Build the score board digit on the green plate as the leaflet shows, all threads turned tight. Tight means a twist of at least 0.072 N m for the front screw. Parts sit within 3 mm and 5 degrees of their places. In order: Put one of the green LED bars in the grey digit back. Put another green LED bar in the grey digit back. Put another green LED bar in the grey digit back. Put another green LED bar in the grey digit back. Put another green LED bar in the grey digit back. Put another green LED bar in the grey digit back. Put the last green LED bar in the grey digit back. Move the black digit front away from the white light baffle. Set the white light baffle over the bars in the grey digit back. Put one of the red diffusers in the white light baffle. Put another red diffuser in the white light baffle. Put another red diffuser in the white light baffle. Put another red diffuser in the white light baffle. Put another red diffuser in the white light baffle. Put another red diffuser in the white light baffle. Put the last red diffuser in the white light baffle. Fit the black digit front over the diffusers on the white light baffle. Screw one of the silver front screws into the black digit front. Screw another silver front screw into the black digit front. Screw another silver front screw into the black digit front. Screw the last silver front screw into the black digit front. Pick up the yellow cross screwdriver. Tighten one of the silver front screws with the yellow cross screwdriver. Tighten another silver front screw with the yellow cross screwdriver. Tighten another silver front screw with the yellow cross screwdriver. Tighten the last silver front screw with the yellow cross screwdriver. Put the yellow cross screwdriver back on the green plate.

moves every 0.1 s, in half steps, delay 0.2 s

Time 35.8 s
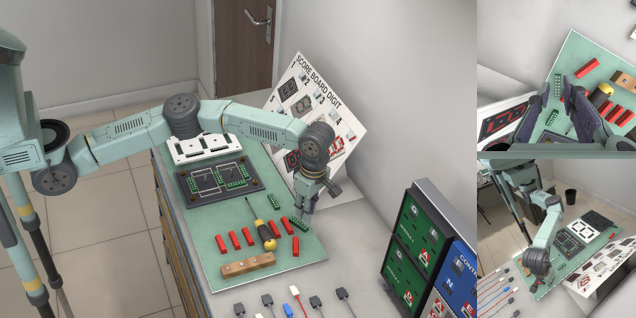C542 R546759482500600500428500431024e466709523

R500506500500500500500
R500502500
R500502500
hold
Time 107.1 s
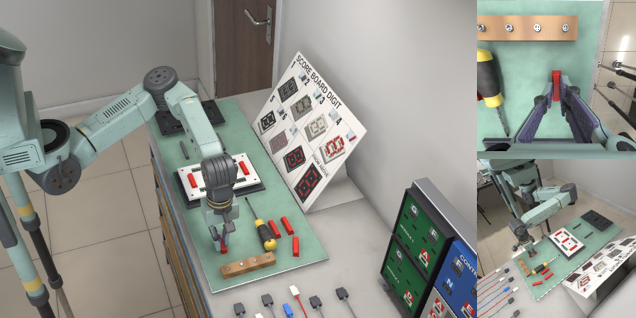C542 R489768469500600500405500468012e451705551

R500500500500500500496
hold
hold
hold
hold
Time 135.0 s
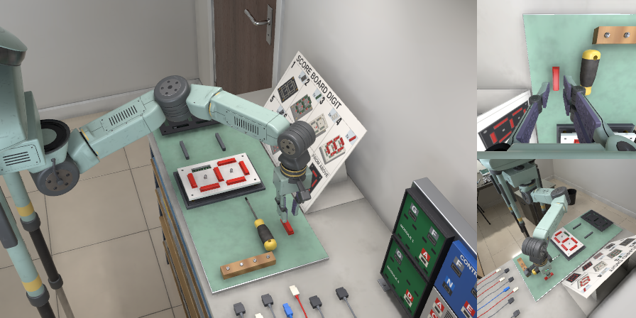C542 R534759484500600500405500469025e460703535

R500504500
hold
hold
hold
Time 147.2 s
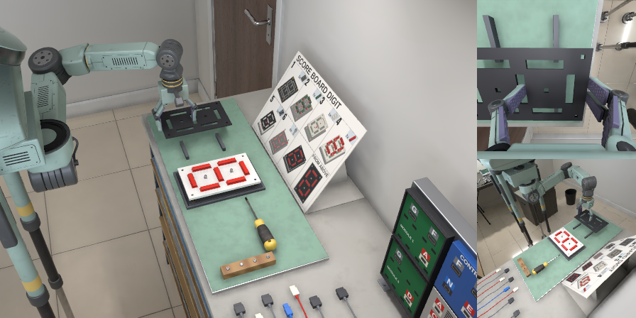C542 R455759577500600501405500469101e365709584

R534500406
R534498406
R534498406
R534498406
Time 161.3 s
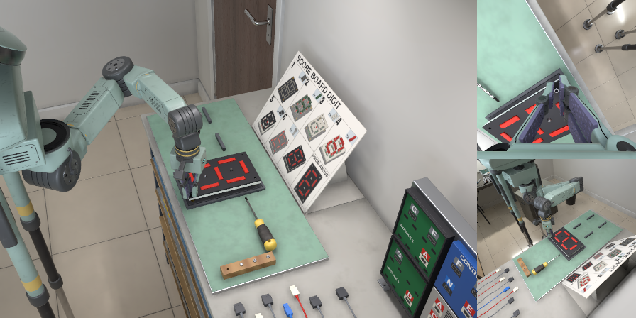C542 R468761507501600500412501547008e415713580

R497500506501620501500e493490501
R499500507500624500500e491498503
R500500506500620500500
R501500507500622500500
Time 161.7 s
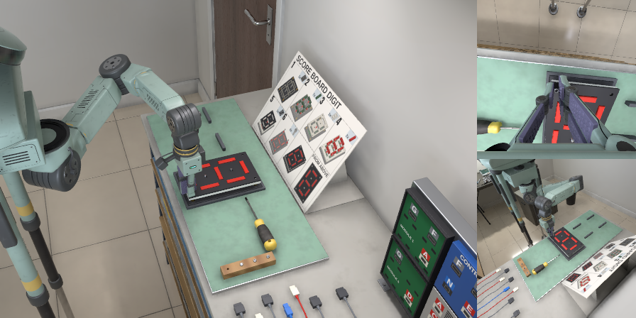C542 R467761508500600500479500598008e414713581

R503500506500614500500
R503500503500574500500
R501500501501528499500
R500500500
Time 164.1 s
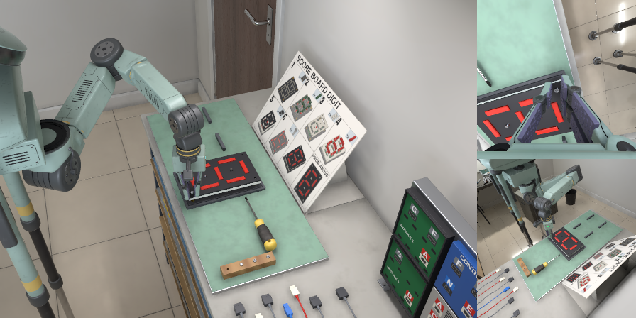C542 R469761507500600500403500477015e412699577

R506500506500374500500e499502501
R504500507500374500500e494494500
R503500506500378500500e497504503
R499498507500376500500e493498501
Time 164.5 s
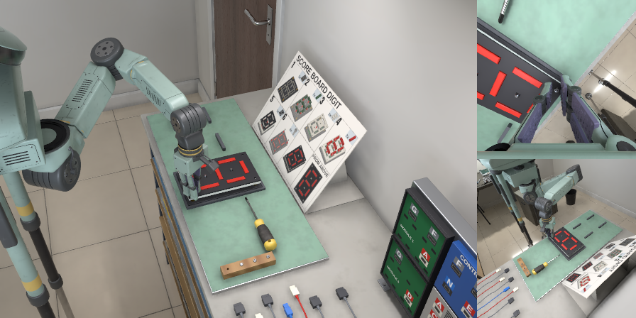C542 R470761508500600500459500409015e412699577

R497500506500378500500e494504503
R497500506501382499500e493498501
R499502504500424500500
R499502501500472500500
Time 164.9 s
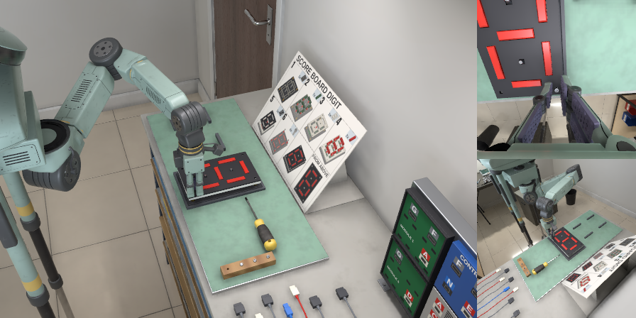C542 R470761509500600500545500411015e410699578

R500504500
R500508500
hold
hold
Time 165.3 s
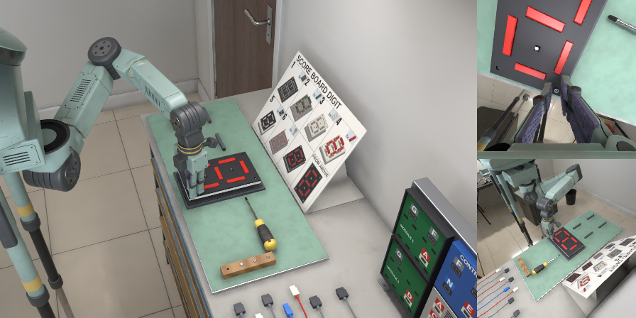C542 R470761510500600500564500423015e410698578

R500502500500500500493
R500500500500508500493
R503500497500550500486
R503498494500596500500
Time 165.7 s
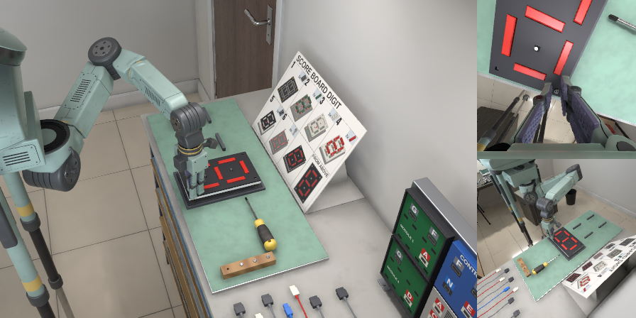C542 R470762510500600500564500423011e410699578

R501498493500620500500
R501498493500626500500
R499498493500624500500
R499498493500624500500e521552504
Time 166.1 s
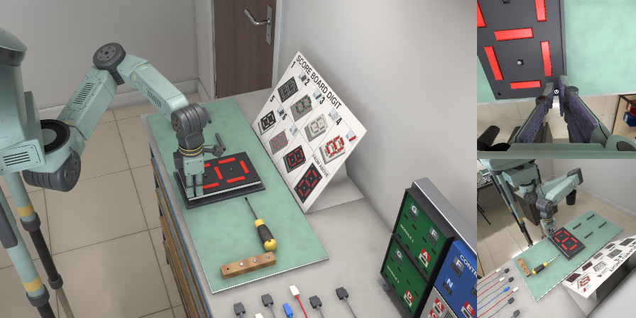C542 R470762509500600500502500400008e414707579

R497498494500624500500
R496498496500624500500e504508499
R494498497500624500500
R493498499500626500500e496496501
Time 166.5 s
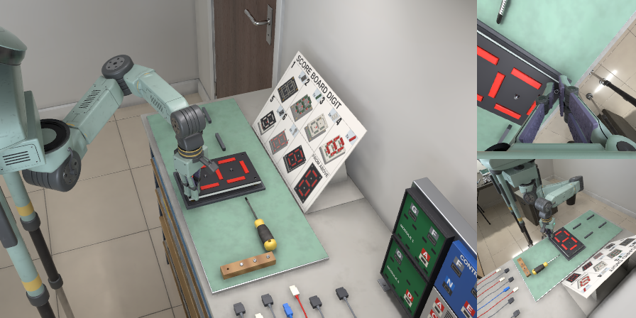C542 R470762507500600500423500436008e417714580

R493498499500624500500e496494501
R493498501500626500500e494498503
R493498501500626500500e493494501
R493498504500626500500
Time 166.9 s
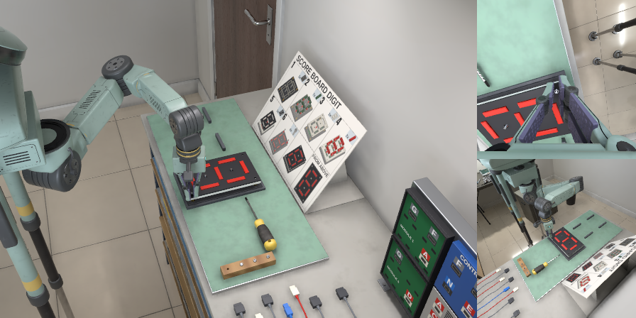C542 R468762507500600500402500520008e416714580

R496498504500624500500e491496503
R497498506500626500500
R497498506500626500500e493494501
R500498506500626500500e494498503
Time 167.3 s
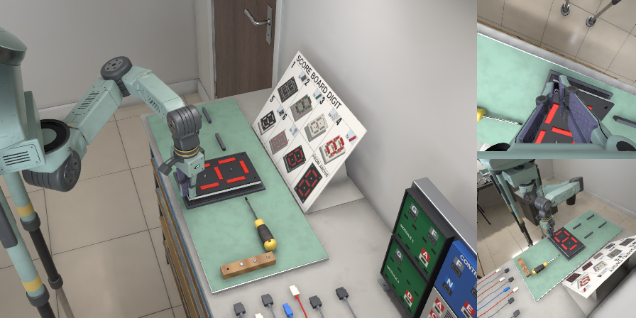C542 R467762508500600500455500589008e415715581

R501498507500624500500
R503498506500614500510
R503498503500576500507
R501498501500530500500
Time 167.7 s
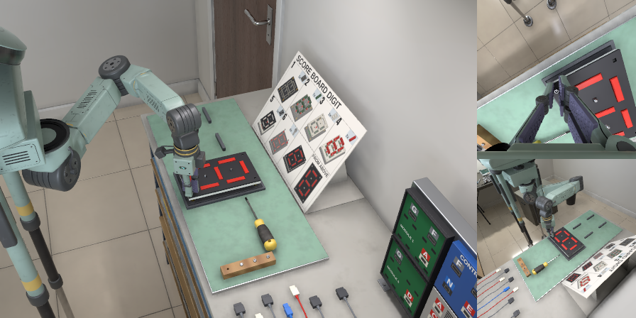C542 R467762509500600500541500591008e415718581

hold
R500500500500492500500
R499500496500450500500
R497500494500404500500
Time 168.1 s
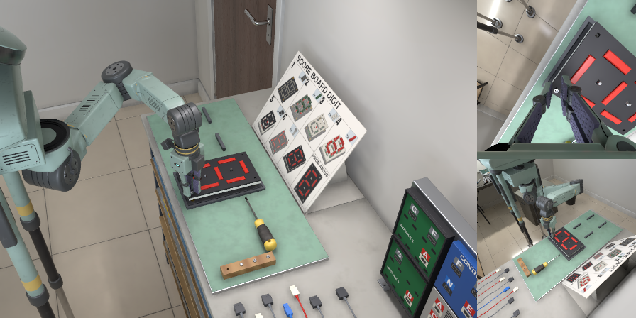C542 R467761510500600500561500580015e415719581

R497500494500380500500
R500500494500378500500e487450496
R501500493500376500500
R503500494500374500500
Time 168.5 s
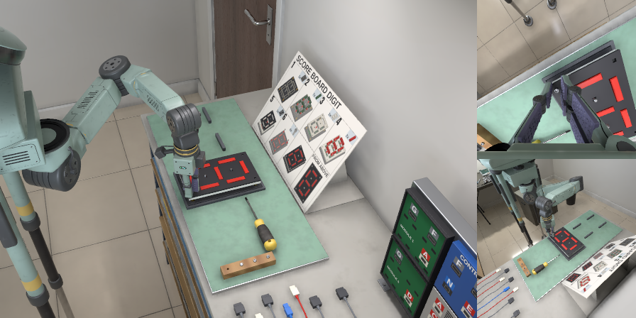C542 R467761509500600500498500600015e413711580

R503500494499374499500
R504500496499376499500
R506500497500376500500e497472491
R507500499500376500500e503486494
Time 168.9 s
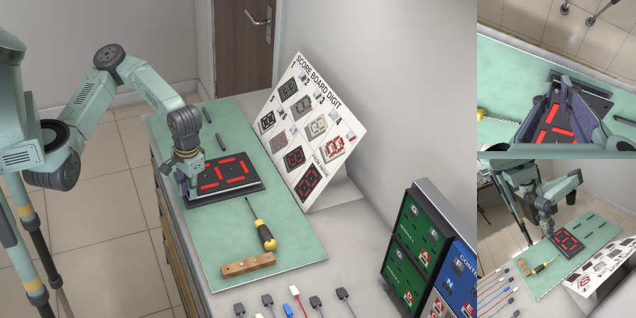C542 R468761507500600500420500561015e411700578

R508500500500376500500e506504500
R507500501499376499500e501500499
R506500503499378499500e501508501
R504500504500376500500e499494499
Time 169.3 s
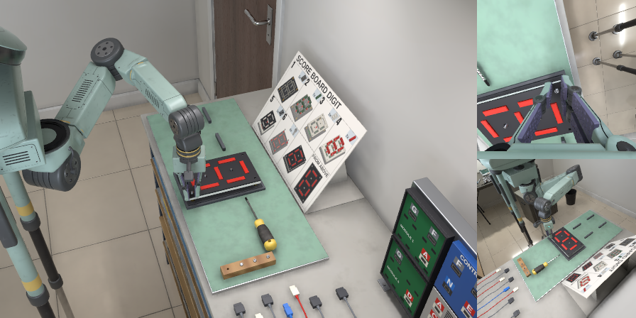C542 R469761507500600500403500475015e412699577

R504500504500374500500e501504501
R503500506500376500500e496494499
R503500506500376500500e497506503
R501500507500374500500e493496501
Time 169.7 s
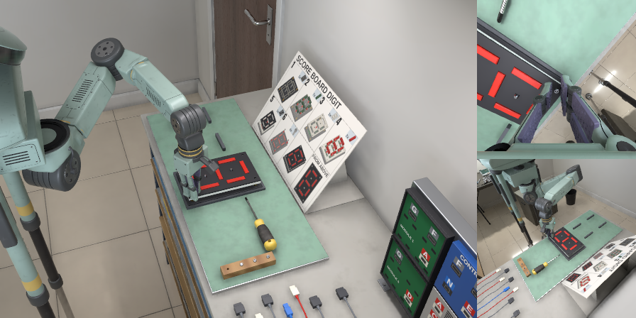C542 R470761508500600500458500409015e412699577

R500500506500378500500e496504504
R496500507500386500500e492494500
R497500503500428500500e493492499
R499500501500470500500
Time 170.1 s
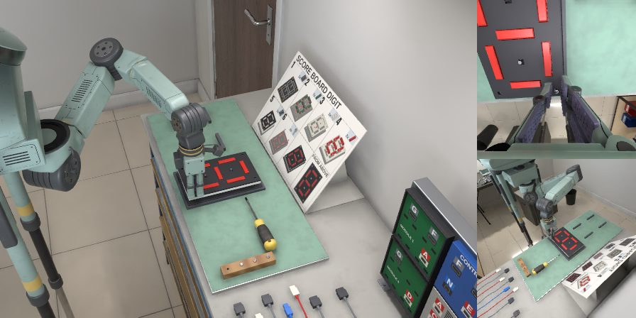C542 R470761509500600500545500411015e411699578

hold
hold
R500500500500502500485
hold
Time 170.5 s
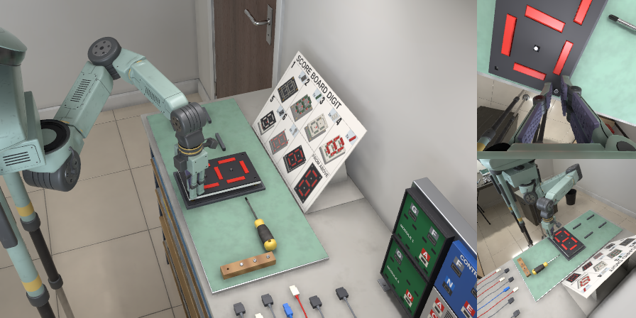C542 R470761510500600500564500423015e410698578

hold
hold
hold
hold
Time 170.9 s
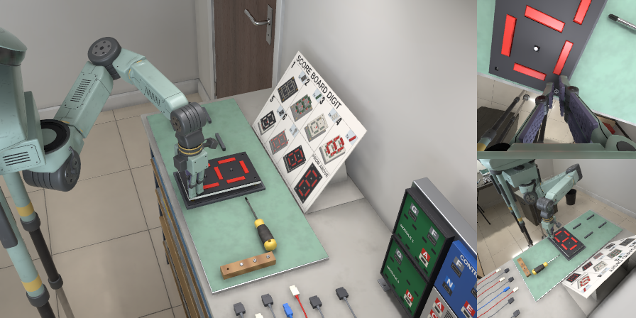C542 R470761510500600500564500423009e410698578

R500500500500508500500
R503500497500550500500
R503500494500594500500
R503500494500618500500
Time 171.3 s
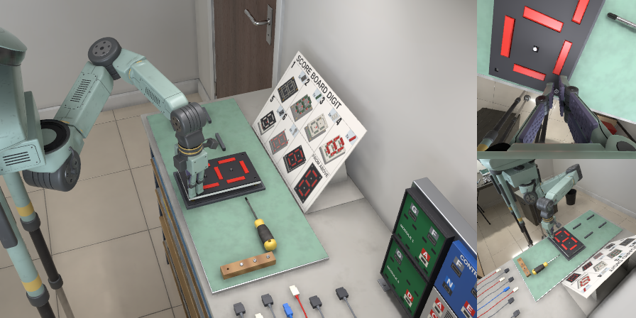C542 R470761510500600500552500414008e411700578

R501500493500624500500
R499500493500622500500
R499500493500622500500
R497500494500624500500
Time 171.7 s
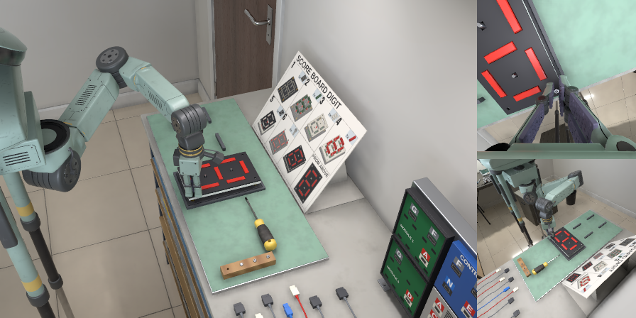C542 R470762508500600500468500405008e415708579

R496500496500624500500e506520503
R494500497500624500500e501510501
R494498497500626500500e501510501
R493498499500624500500e496500501
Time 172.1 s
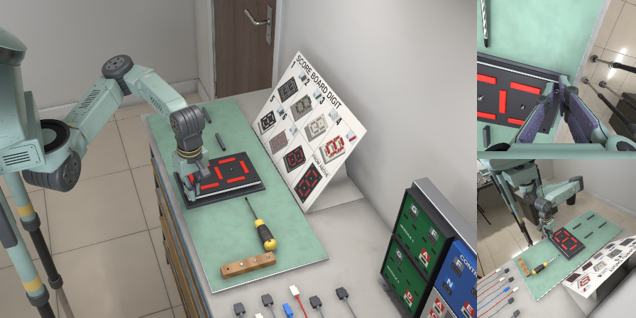C542 R469762507500600500406500466008e417714580

R494498500500626500500
R494498503501624501500e493490501
R494498503501624501500
R496498504500622500500e491494503
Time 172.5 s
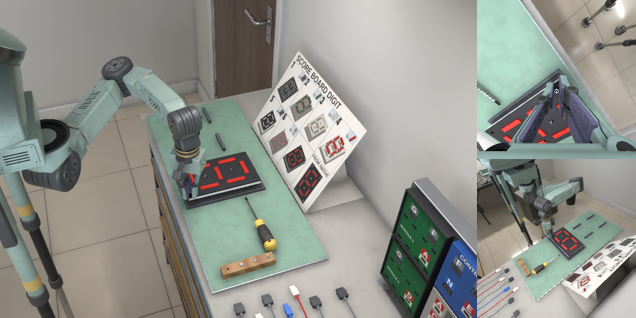C542 R468762507500600500415500552008e416714580

R497498506500624500500e491496503
R497498506500624500500e490488501
R499498507501626501500e494498503
R501498507500624500500
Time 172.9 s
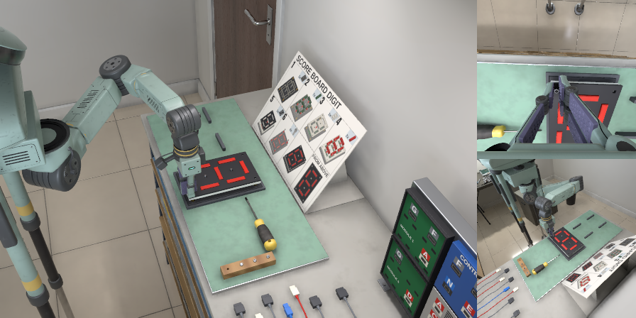C542 R467762508500600500488500599008e414714581

R501498507500614500510
R501498504500574500507
hold
hold
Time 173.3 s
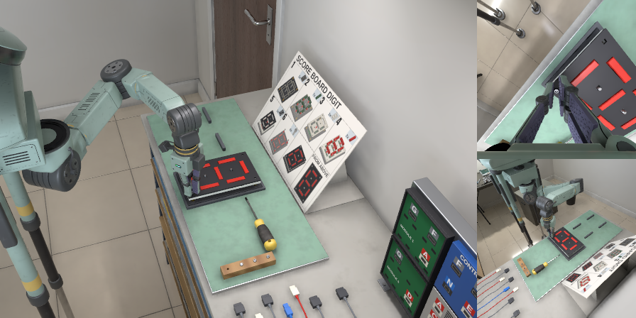C542 R467761510500600500559500581011e415719581

R499500499500492500500
R499500496500450500500
R499500496500404500500
R500500494500380500500e487448496
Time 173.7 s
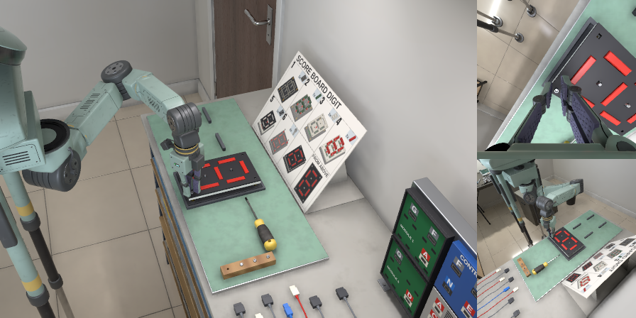C542 R467761509500600500549500587015e415718581

R500502494500378500500
R500500494500376500500
R501500493500376500500
R503500494500376500500
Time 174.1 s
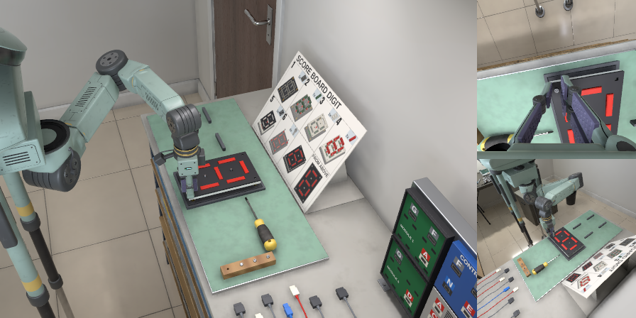C542 R467761508500600500464500593015e413707580

R504500496499376499500
R506500497499374499500e497482494
R507500499499374499500e501490496
R508500500500376500500e507502499
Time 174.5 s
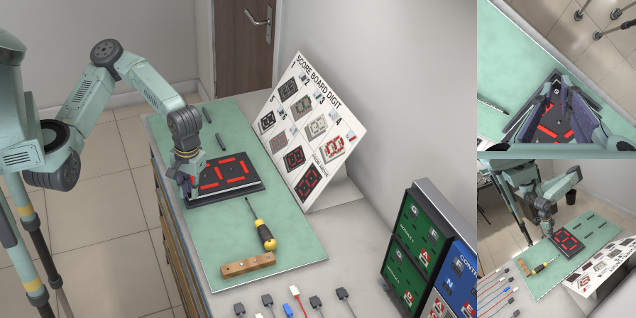C542 R468761507500600500405500531015e411699577

R507500501500376500500e503494497
R507500501500374500500e504506501
R504500504500376500500e500504503
R504500504499378499500e499510504
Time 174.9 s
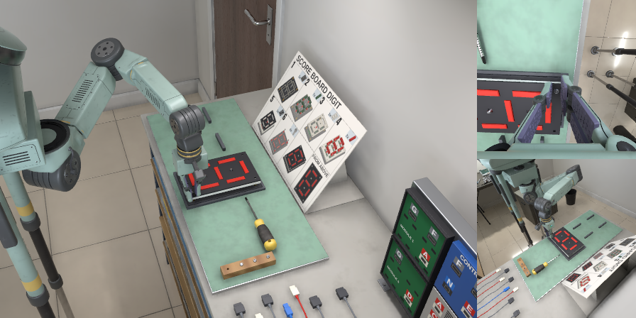C542 R469761507500600500417500444015e412699577

R504500507500376500500e496500501
R501500507500376500500e496502501
R500500508500374500500e493496501
R499500507500376500500e494502503
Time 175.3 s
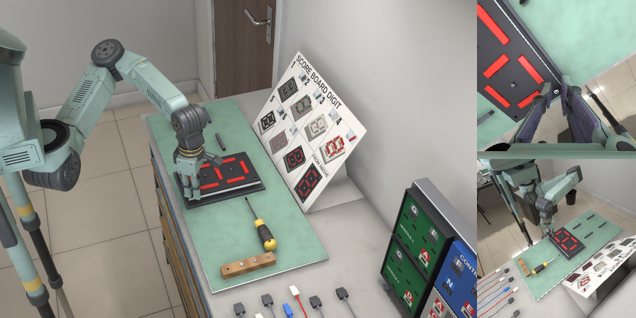C542 R470761509500600500491500400015e412699577

R497500506500382500500
R499500501500426500500e492484497
R499500501500470500500
hold
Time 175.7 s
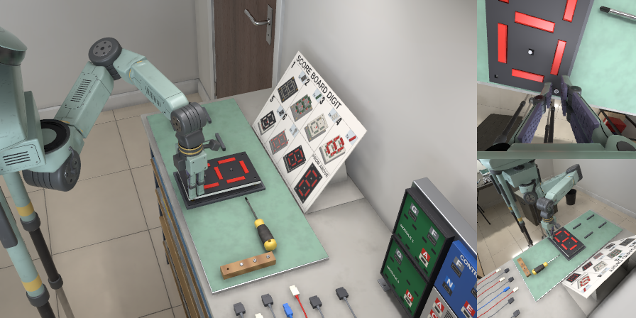C542 R470761510500600500562500421015e410697577

hold
R500500500500502500485
hold
hold
hold
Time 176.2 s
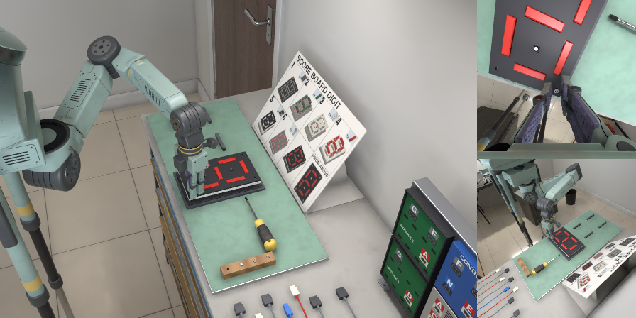C542 R470761510500600500564500423014e410697577

hold
hold
R501500499500508500500
R503500497500548500500
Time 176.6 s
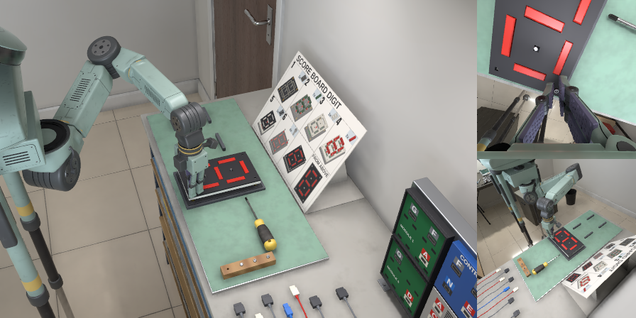C542 R470761510500600500563500423008e410697577

R503500494500594500500
R501500493500620500500
R501500493500626500500e523554509
R499500493500624500500
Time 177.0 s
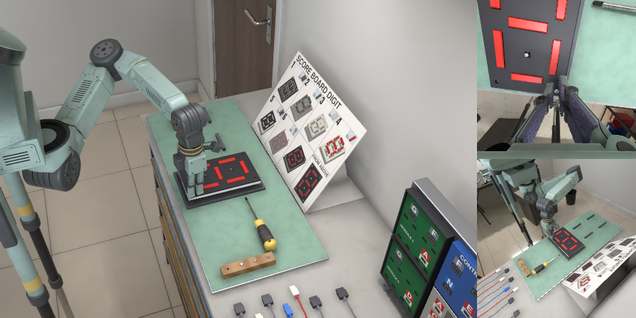C542 R470761509500600500524500403008e413703578

R499500493500626500500
R497500494500624500500
R496500496499624501500e506524503
R494500497499624501500e500506500
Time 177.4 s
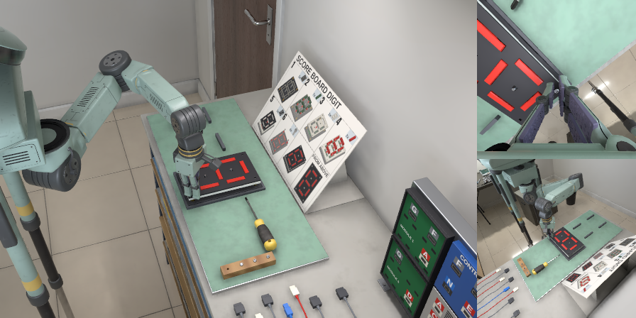C542 R470761508500600501439501421008e417713579

R494500497500622500500e499504501
R493500499500626500500e496498501
R494500500500626500500e497506503
R494500503500622500500e491496503
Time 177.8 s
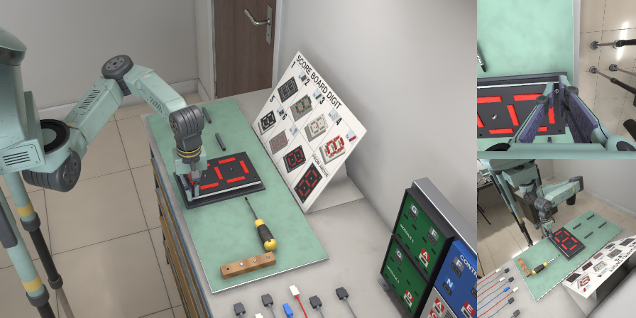C542 R468761507500600500400500499008e416714580

R496500504500622500500e494504503
R496500504500624500500e493496501
R497500506501624501500e496498501
R499500507501626501500e496498501
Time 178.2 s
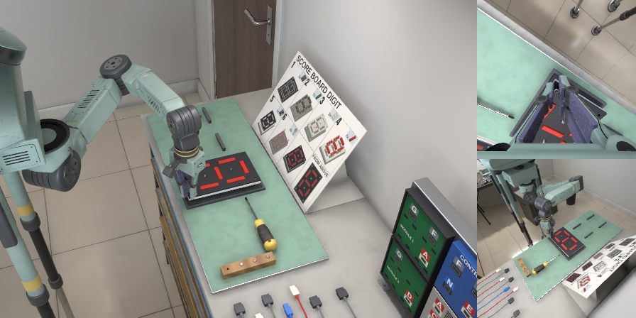C542 R467762508500600500436500577008e415714580

R500500506500626500500e494496500
R503500506500624500500
R503498506500616500510
R503498503500574500507
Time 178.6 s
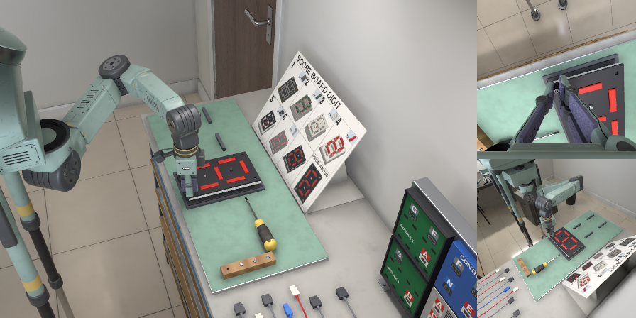C542 R467762509500600500521500598008e414715581

R501500501500530500500
hold
R500500500500492500500
R497500497501450499500
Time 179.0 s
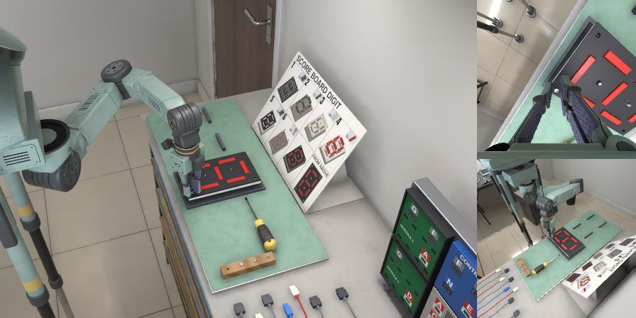C542 R467761510500600500561500579015e415719581

R497500494500404500500
R499500493500380500500
R500500494500378500500
R500500494500376500500
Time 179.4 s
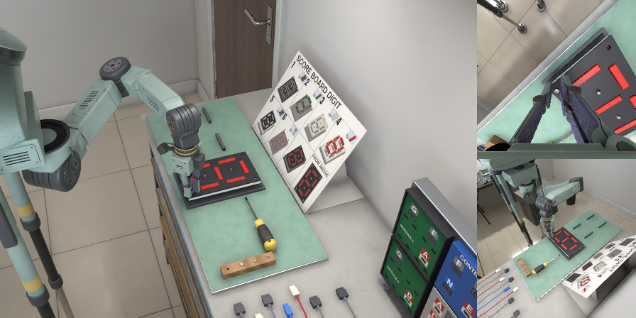C542 R467761509500600500520500598015e414713581

R503500494500376500500e489448491
R504500496500376500500
R504500496499378499500
R506500497499376499500e497480494
